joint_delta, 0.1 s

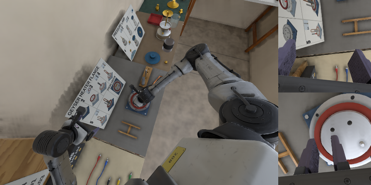R joints 52 49 -105 115 26 -51 -101, 373 -185 929, 30 20 -93, 20 -97 -15, 25. L joints 21 21 -27 129 47 -107 151, 407 104 1144, 17 -41 -90, -98 -16 -12, 94. Torso joints 561. Base. Head -44 69. Camera 200 -39 1685, 26 -25 -93, -70 -71 0

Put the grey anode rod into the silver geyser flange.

R549542515493645484500519 B500500500
